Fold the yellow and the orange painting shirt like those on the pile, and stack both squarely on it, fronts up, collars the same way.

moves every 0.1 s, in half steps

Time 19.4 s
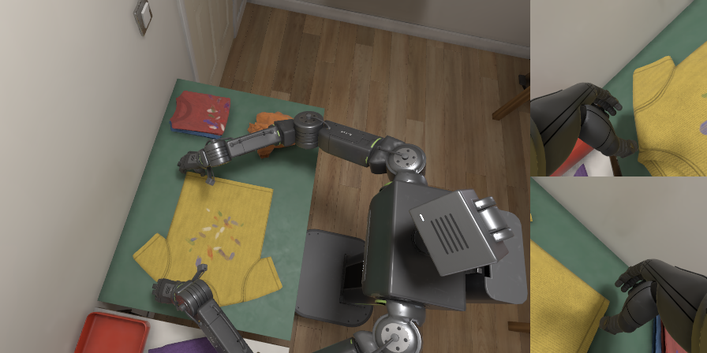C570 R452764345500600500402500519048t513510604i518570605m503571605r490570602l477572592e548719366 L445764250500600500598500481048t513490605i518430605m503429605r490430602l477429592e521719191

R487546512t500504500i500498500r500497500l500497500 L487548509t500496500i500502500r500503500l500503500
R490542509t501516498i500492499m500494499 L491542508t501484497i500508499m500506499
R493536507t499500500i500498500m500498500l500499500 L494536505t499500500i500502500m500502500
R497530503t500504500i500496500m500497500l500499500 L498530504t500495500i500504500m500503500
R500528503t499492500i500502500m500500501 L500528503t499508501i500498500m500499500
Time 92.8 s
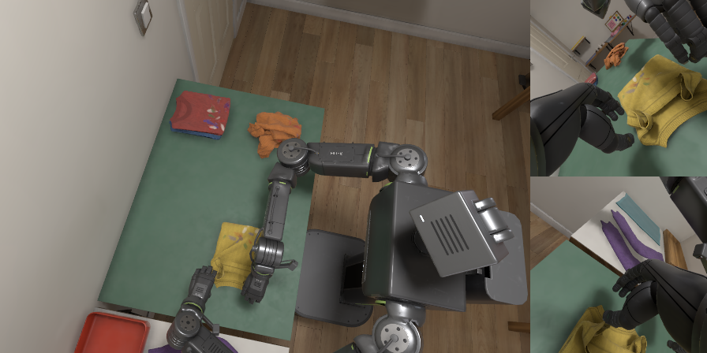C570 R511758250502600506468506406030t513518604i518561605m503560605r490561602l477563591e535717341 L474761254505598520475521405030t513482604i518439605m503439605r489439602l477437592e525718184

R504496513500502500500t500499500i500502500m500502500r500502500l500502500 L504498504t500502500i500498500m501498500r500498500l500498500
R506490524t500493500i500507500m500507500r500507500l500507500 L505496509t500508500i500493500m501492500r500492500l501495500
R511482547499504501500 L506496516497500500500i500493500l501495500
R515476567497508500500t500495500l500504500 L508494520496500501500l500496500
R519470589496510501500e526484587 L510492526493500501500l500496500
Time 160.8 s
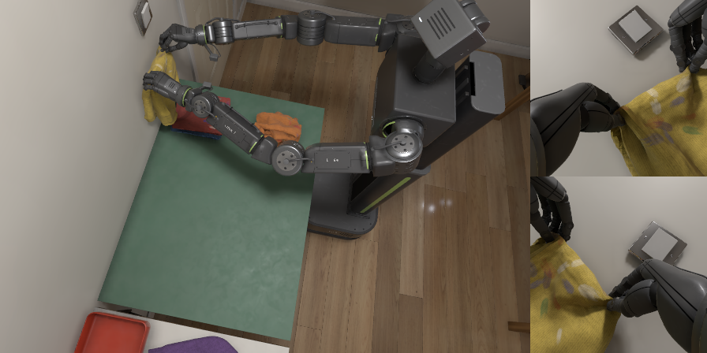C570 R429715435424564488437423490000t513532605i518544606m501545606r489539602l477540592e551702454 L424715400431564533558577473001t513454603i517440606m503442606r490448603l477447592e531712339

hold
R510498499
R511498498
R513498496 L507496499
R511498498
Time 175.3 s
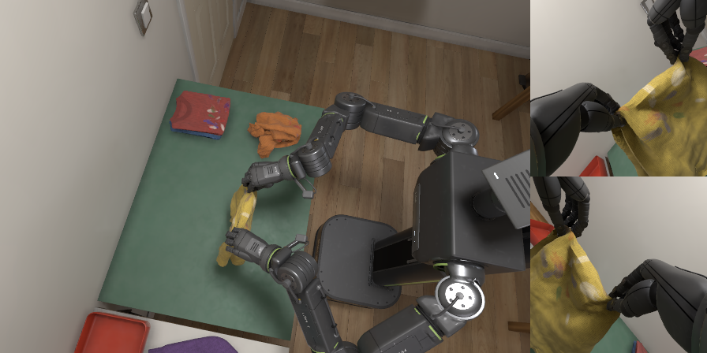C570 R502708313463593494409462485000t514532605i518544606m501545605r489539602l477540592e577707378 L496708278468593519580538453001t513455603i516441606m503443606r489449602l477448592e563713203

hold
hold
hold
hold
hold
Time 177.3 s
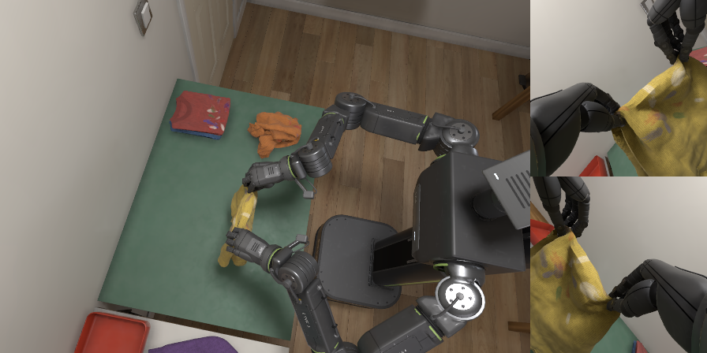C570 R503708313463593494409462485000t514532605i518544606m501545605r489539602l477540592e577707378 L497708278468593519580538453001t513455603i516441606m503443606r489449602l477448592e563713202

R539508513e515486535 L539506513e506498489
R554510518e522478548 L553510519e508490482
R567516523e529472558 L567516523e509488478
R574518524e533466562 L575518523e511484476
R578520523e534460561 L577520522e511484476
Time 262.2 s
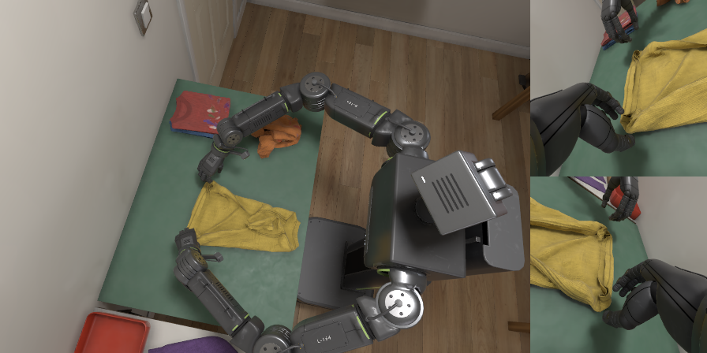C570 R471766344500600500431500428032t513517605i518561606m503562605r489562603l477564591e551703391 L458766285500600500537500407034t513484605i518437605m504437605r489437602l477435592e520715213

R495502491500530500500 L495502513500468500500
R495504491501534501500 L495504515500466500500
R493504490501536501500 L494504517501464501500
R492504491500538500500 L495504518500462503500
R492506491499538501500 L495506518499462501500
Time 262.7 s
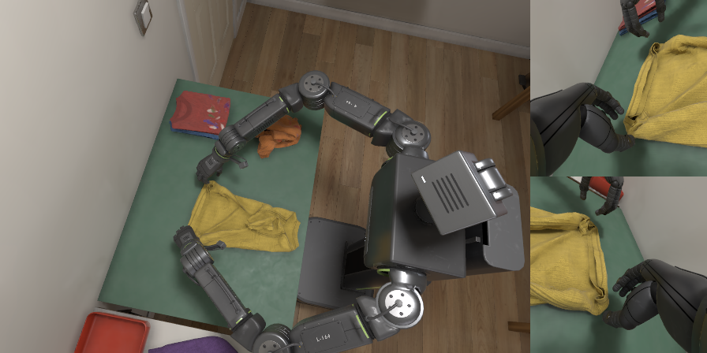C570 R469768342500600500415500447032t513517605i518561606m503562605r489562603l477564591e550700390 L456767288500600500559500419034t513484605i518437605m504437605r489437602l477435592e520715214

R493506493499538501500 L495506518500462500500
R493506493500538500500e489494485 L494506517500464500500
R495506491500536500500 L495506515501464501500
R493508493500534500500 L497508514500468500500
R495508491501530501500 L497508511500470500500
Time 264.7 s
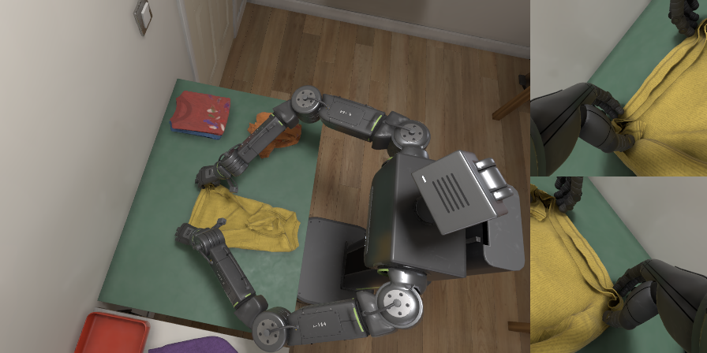C570 R465780339500600501400500492032t513517605i518561606m503562605r489562603l477564591e546707382 L454780294500600500590500456034t513484605i518437605m504437605r489437602l477435592e520721224

hold
Rt500506500i500494500m500495500r500494500l500494500 Lt500494500i500505500m500505500r500506500l500505500
hold
Ri500494500m500495500r500494500l500494500 Lt500494500i500505500m500505500r500506500l500505500
Rt500505500i500493500m500495500r500494499l500495500 Lt500495500i500505500m500505500r500506500l500505500
Rt500504500i500494500m500495500r500494500l500495500 Lt500495500i500505500m500505500r500506500l500505500
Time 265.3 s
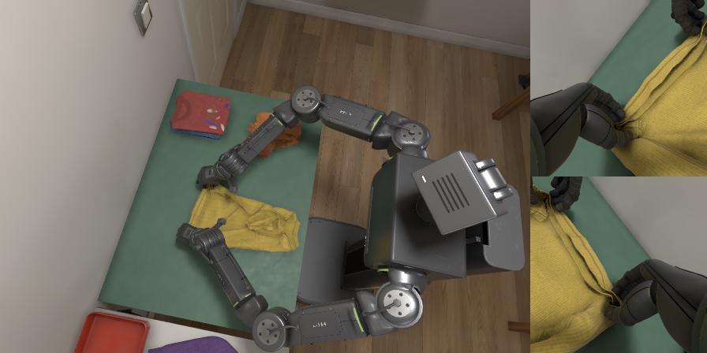C570 R465780339500600501400500492017t513524605i518553606m503555605r489554602l477556592e546707382 L454780294500600500590500456020t513477605i518444605m504444605r489446602l477442592e520721224

Rt500504500i500493500m500495500r500494500l500495500 Lt500495500i500505500m500505500r500506500l500505500
Rt500505500i500493500m500495500r500495500l500495500 Lt500495500i500505500m500505500r500506500l500505500
Rt500505500i500493500m500495500r500494500l500495500 Lt500494500i500505500m500505500r500506500l500506500
Rt500505500i500492499m500495500r500494500l500495500 Lt500494500i500505500m500506500r500506500l500506500
Rt500505500i500492498m500494500r501494500l500495500 Lt500494500i500505500m500506500r500506500l500506500
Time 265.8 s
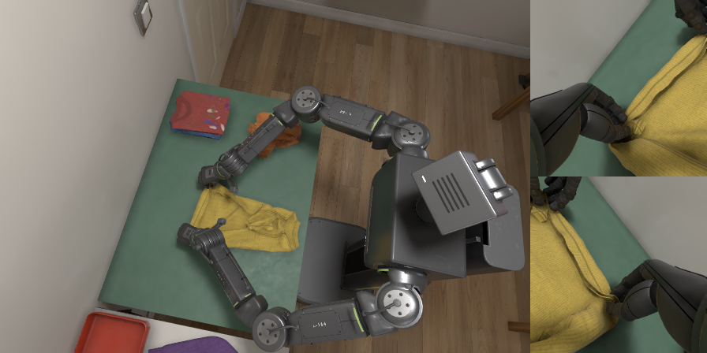C570 R465780339500600501400500492004t513529605i518544606m503547606r489545603l476548592e546707382 L454780294500600500590500456005t513469605i518452605m504452606r489455603l477451592e520721224

Rt500506500m500494500r501494500l501495500 Lt500494500i500505500m500506500r500506499l500506500
Rt500507499m500494499r500494500l501495500 Lt500493499i500506500m500506499r500506499l500506500
Rt500503499m500493499l500495500 Lt500491499i500506499m500507499l500506500
Rt500508498m500498499l500495500 Li500507498m500508498l501505500
Rt501516495i498492497m500497498 Lt500493498i500504499m500504498
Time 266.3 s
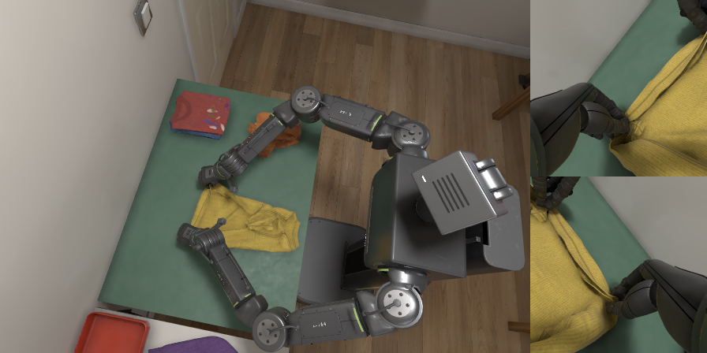C570 R465780339500600501400500492000t513530606i519542606m503541606r489538603l476541592e546707382 L454780294500600500590500456000t513466606i518459605m503456607r489461602l477459592e520721224

Rt502522492i498489495m501497497 Lt501484495i499507498m500507497
Rt502523491i498487495m501496498 Lt502477492i498510496m501509496
Rm501496498 Lt502476490i498511495m501510495
Li499511495
hold
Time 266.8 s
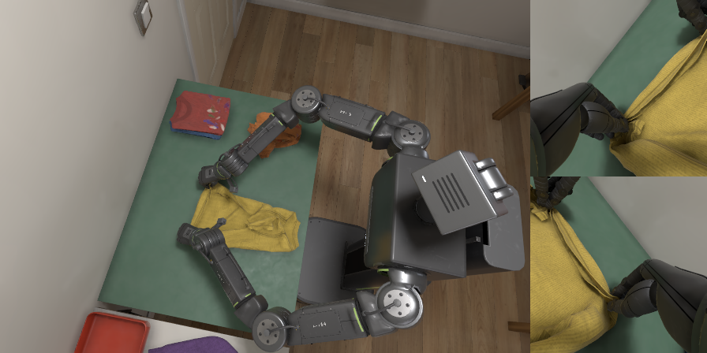C570 R465780339500600501400500492000t513532605i518543606m504542605r489538603l477540592e546707382 L454780294500600500590500456000t512464606i517459605m502455607r489461602l477460592e520721224

hold
Lt503477491
hold
hold
R501494501 L500494500
R500488503499500501500 L499490499500500503500
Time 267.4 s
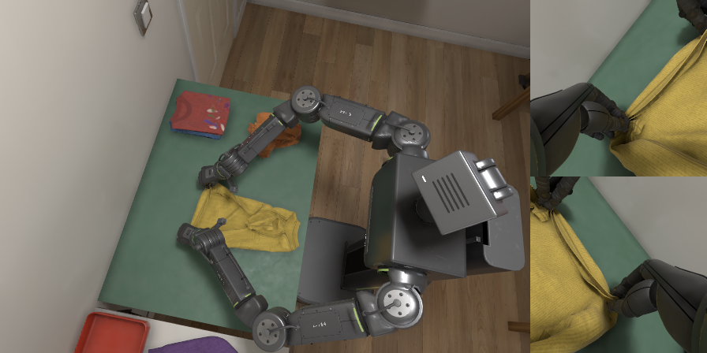C570 R465780339500600501400500492000t513532605i518543606m504542605r489538603l477540592e546707382 L454780294500600500590500456000t512463605i519459605m502455608r489461602l477460592e520721224

R497480506500498503500 L496480496501502504500
R495474507498496504500 L495474494501504504500
R493470510500496506500e498480507 L492468494501504504500
R491470511500494506500 L490468495503504506500
R490474512500494506500 L489472494503506506500
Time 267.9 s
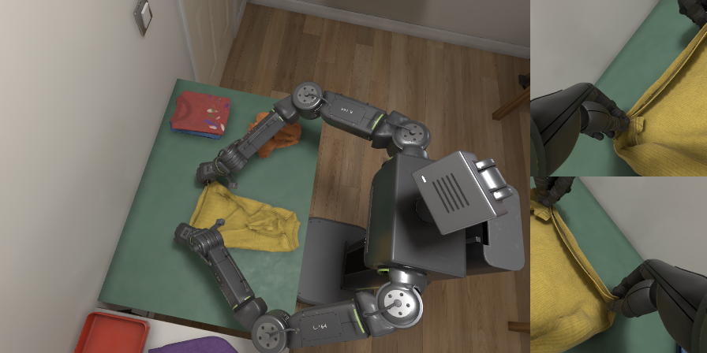C570 R464775341497600500401497490000t513532605i518543606m504542605r489538603l477540592e546704384 L452775293497600501589503454000t512463605i519459605m502455608r489461602l477460592e519719222

R490480512498494504500 L488478492504506504500
R488486514498494504500 L486486491503506503500
R484492515500494506500 L483494491501506504500
R479496516500494506500 L481498491503508506500
R477498519498492507500 L478498491503508506500
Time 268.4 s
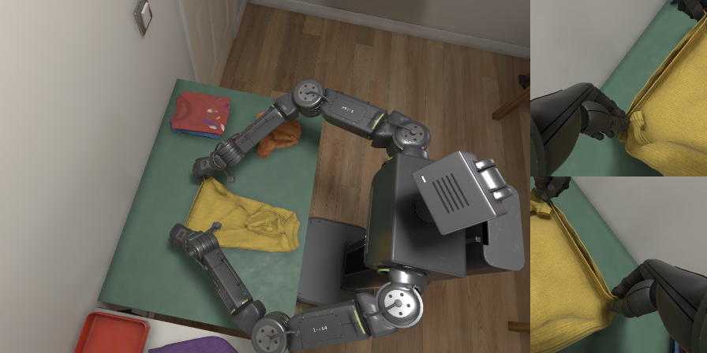C570 R460772344494600499401493486000t513532605i518543606m504542605r489538603l477540592e546703384 L448772292494600503586506450000t512462605i519458605m502455608r489461602l477460592e519718221

R474498519498492507500 L474498489504508507500
R472498520498492507500 L472498490503508506500
R472500520500492506500 L472498490503508506500
R472500520500492506500 L472498490504508504500
R475500517500492506500 L474498489504508504500
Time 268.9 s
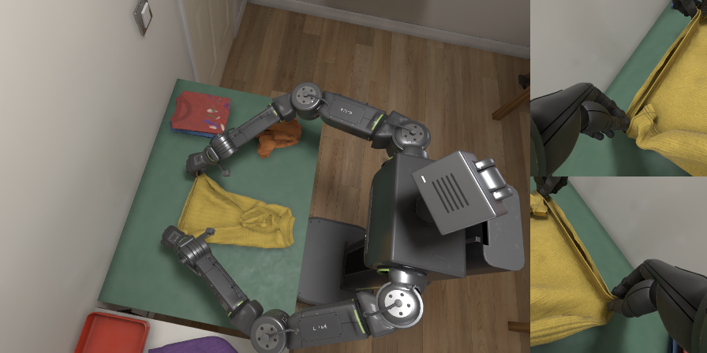C570 R454772347490599497403489480000t513532605i518543606m504542605r489538603l477540592e545704382 L442772290491599506582511445000t512461605i519458605m502455607r489461602l477460592e519718223

R479498516500492506500 L478498488503506506500
R484498512500494506500 L483498491501504504500
R491498511 L490500493
R497500508 L495500494
hold
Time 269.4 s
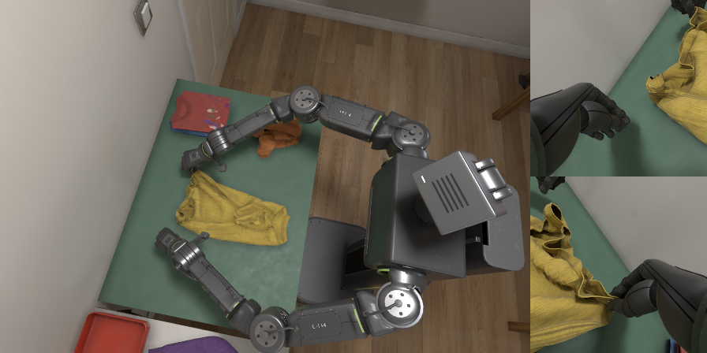C570 R450772350487599497404486476000t513533605i518544606m504542605r489538603l477540592e544705380 L438772289489599508580514442000t512458604i519458606m503459606r489461602l477460592e518717224

hold
hold
Lt501503501i498501500m501499500r500497500l499498500
Lt501505501l500496500
L506498500500502500500t501504500
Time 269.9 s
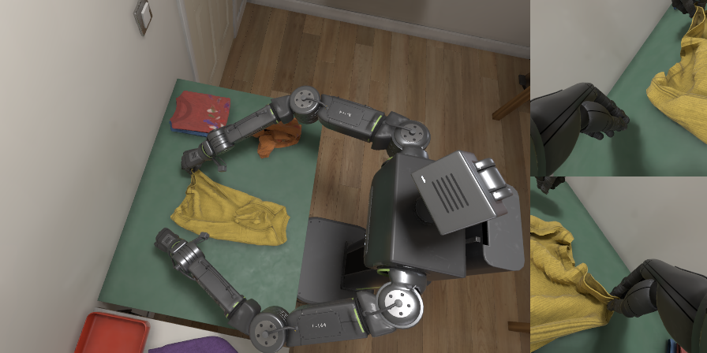C570 R449772350487599497404486476000t513533605i518544606m504542605r489538603l477540592e544705380 L438772289489599508581514442000t512462605i518456606m503458606r489459602l477459592e518717224

R506496497
Lt501499499m500501499
hold
Lt501496499i500502499
hold
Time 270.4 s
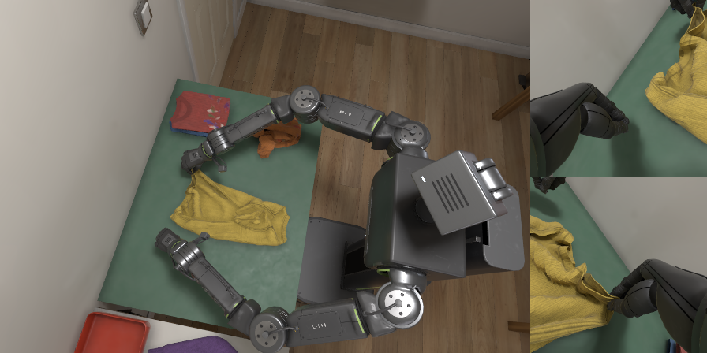C570 R450772350487599497404486476000t513533605i518544606m504542605r489538603l477540592e544705380 L438772289489599508580514442000t511464605i518458605m504458605r489458602l477456592e518717224

Lt501497499i500501500
Lt501498499
Li500499500
Lt501497499
Li500501500
Lt501496499
hold
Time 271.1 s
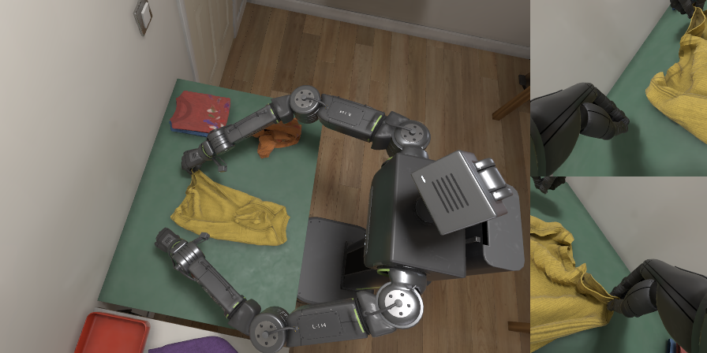C570 R450772350487599497404486476000t513533605i518544606m504542605r489538603l477540592e544705380 L438772289489599508580514442000t511464604i518457606m503458605r489458602l477456592e518717224

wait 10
Re496502498 L503496500e496500501
Re497504503 Le494506497
Re498510504 Le495514494
Re501516507 Le495520494
Re501520507 Le496524493
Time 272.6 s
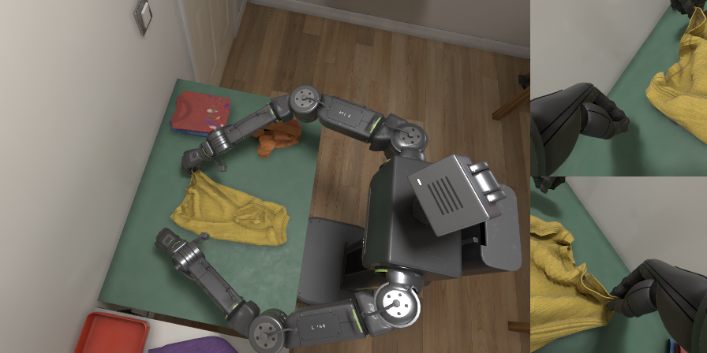C570 R450772350487599497404486476000t513533605i518544606m504542605r489538603l477540592e544706381 L438772289489599508580514442000t511464604i518457606m503458605r489458602l477456592e517719223

R503496497e501524510 Le496528493
Re501526510 Le495530491
Re502526509 Lt500498499e495530494
Re501526507 Le495530494
Re501524507 Li500501499e494528497
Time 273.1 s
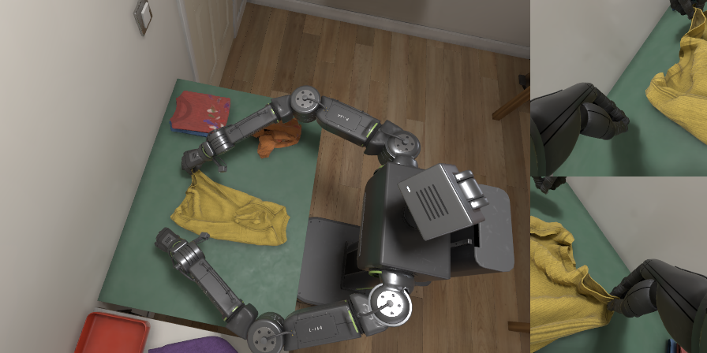C570 R450772350486599497404486476000t513533605i518544606m504542605r489538603l477540592e545711384 L438772289489599508580514442000t511464604i518457606m503458605r489458602l477456592e516725220

R503498500e501524504 Lt501497498m500501499e496526498
Re500522503 L503498500t501496498i500502499e497520500
Re500518500 L503500500e497516500
R504500499 Le499510501
hold
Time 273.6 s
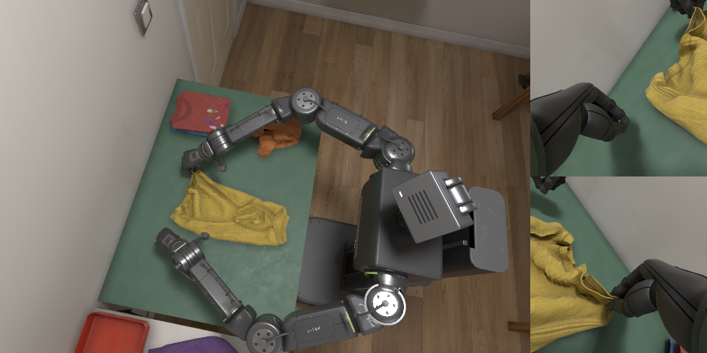C570 R450772350487599497404486476000t513533605i518544606m504542605r489538603l477540592e545714386 L438772289489599508580514442000t512463603i519457605m503458605r489458602l477456592e516729219

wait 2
R503500500
Lt500498500i500501500m500501500r500498501l499499500
R503500500 L504498504500498500500t500507501i501493501m500492501r500491501l498492501
R501502501 L505498509500496500500t500519501i502482501m500480502r500485501l498484501
L505496517499494499500t500524500i500477500m500479500r500478500l500481500
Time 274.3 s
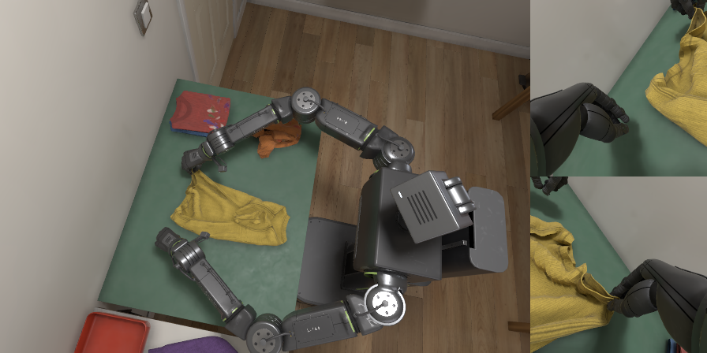C570 R450772350487599497404486476000t513533605i518544606m504542605r489538603l477540592e545715386 L438772289489599508581513442006t512470604i520451606m503451606r489451603l475449593e516729220

R501504504501500499500 L506496524497492497500m500487499
R501506504 L507494529496490496500i498491499m500492499l501492499
R500508506500500497500 L508494533497490494500l501495499
R500508506 L508492536497488494500t501501500
R498508507500500497500 L508492539497488494500
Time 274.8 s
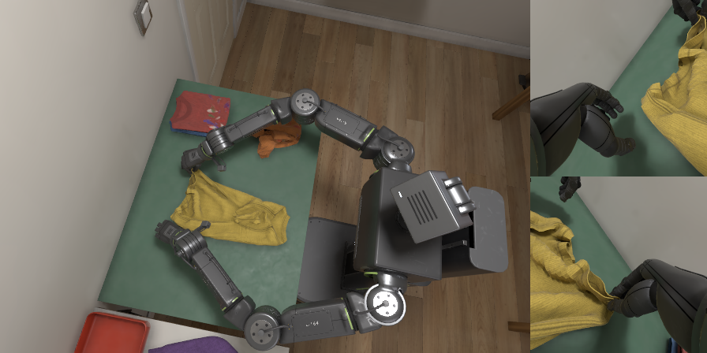C570 R449774351488599497404488476000t513533605i518544606m504542605r489538603l477540592e545715385 L439771295492600505585510448041t512488604i518434606m503434605r489434603l477433592e514729225

R498508507 L508492539496488496500t501499501i499501500
R500506506 L510492537496488496500
R500504506501500499500 L508494533496490496500i500501500
R501504504 L507494526496490496500
L505494520
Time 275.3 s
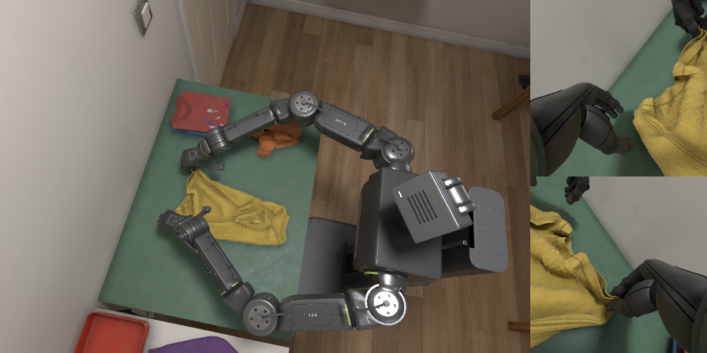C570 R448775353489599498404489476000t513533605i518544606m504542605r489538603l477540592e544717384 L441770303496600502589505455040t513487605i518434606m503434605r489434603l477432592e513727233

R501502501 L504496513499496499500
hold
hold
hold
L503502500500498500500
L503506503
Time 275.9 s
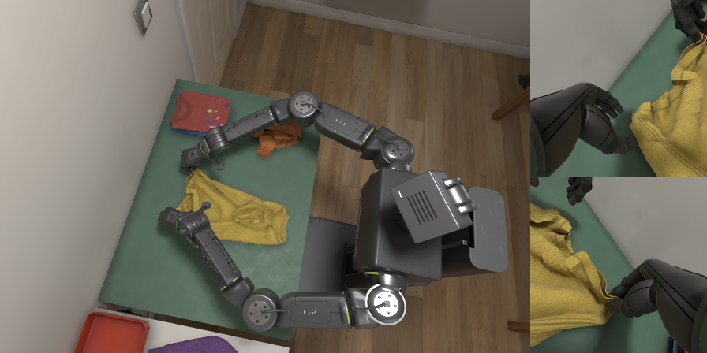C570 R448776353489599498404489476000t513533605i518544606m504542605r489538603l477540592e544717384 L441770305496600501590504456040t513487605i518434606m503434605r489434603l477432592e513727236

L503512506500496497500
L502518509499496496500
L501522510499494496500
L501524510497494497500
L501524510499494499500
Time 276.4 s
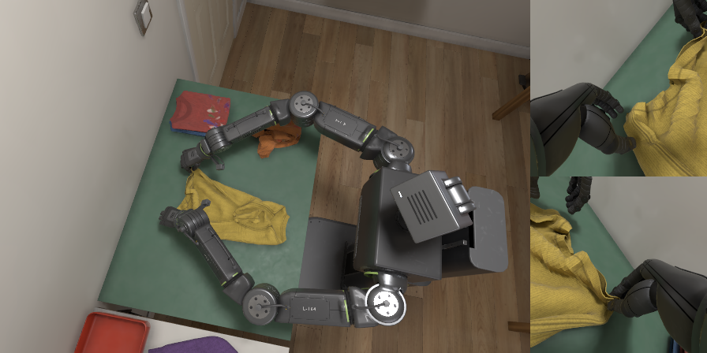C570 R448776353489599498404489476000t513533605i518544606m504542605r489538603l477540592e544717384 L441774306499600500591501460040t513487605i518434606m503434605r489434603l477432592e513728239

L501524507499496499500
L503524506
L503524503
L503522500
L503522500
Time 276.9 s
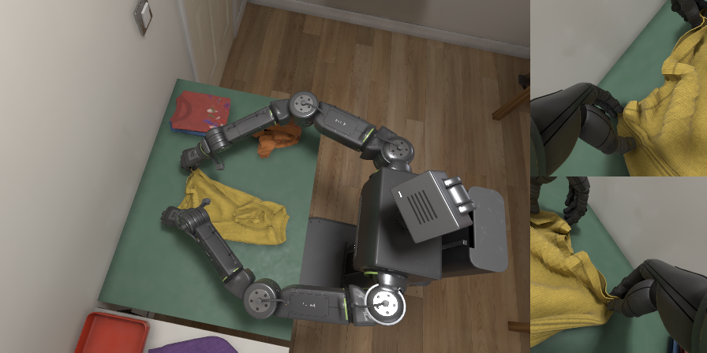C570 R448776353489599498404489476000t513533605i518544606m504542605r489538603l477540592e544717384 L441779308500600500592500461040t513487605i518434606m503434605r489434603l477432592e513730242

L503520500
L503518500
L503514500
L503510497
L503508497
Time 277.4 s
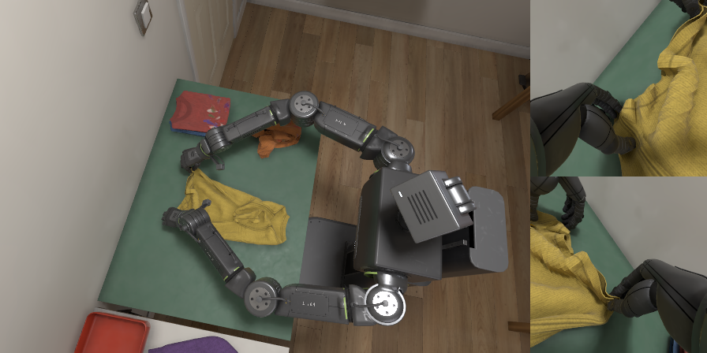C570 R448776353489599498404489476000t513533605i518544606m504542605r489538603l477540592e544717384 L441783308500600500592500461040t512487605i518434606m503434605r489434603l477432592e514732243

hold
hold
L501506499
Lt501498500i500503500m500502500r501503500l500502500
Lt500495500i500506500m500505500r501506500l500505500
Lm500505500l500505500
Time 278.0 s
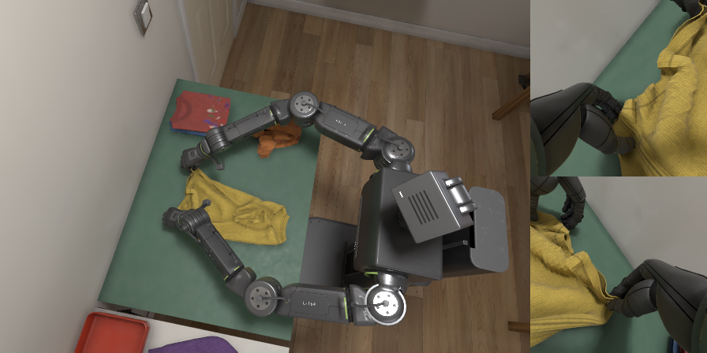C570 R448776353489599498404489476000t513533605i518544606m504542605r489538603l477540592e544717383 L441783308500600500592500461037t512487605i518437606m503436605r490436603l477434592e514732244

Li500506500m500505500r500506500l500505500
Lt501495500i500506500m500505500r500506500l500505500
Lt501494500i500506500m500505500r500506500l500505500
Li500506500m500505500r500506500l500505500
Lt501493500i500507500m500505500r500506500l500505500
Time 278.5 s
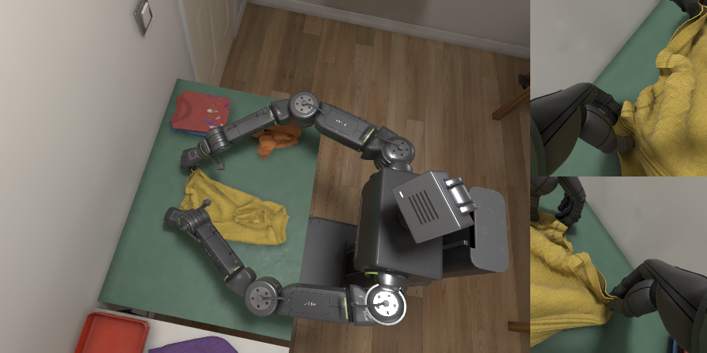C570 R449776353489599498404489476000t513533605i518544606m504542605r489538603l477540592e544717383 L441783308500600500592500461028t512485605i518445606m503444605r490446603l477442592e514732244

Lt501492500i500507500m500505500r500506500l500505500
Li500507500m500505500r500506499l500505500
Lt501496499i500507499m500505499r500506499l500505500
Li500507499m500506500r500506500l500505500
Li500507499m500505500l500505500
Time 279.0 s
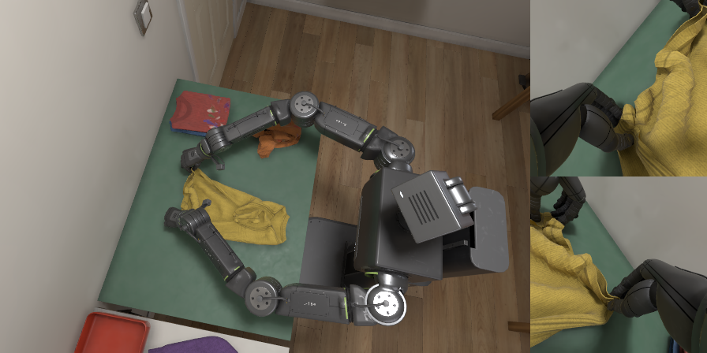C570 R448776353489599498404489476000t513533605i518544606m504542605r489538603l477540592e544717383 L441783308500600500592500461017t512483605i518455606m503452605r490455602l477450592e514732244

Lm500505500r500505500l500505500
Li500505499m500505500r500506500l500505500
Lm500505500l500505500
Lm500505500l500505500
Lt501492499m500501499l500504500
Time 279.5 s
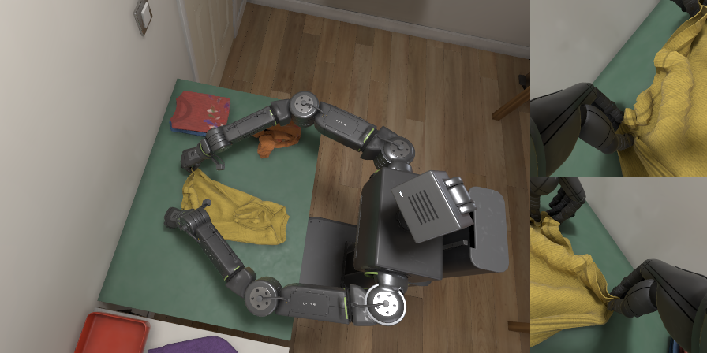C570 R448776353489599498404489476000t513533605i518544606m504542605r489538603l477540592e544717383 L441783308500600500592500461010t512483604i518461605m503459606r490462603l477458592e514732244

Lt502484497i499505498m500502498
Lt502477495i498509496m501504498
Lt502478494i498510495m501504498
hold
Lt503481494m500504498
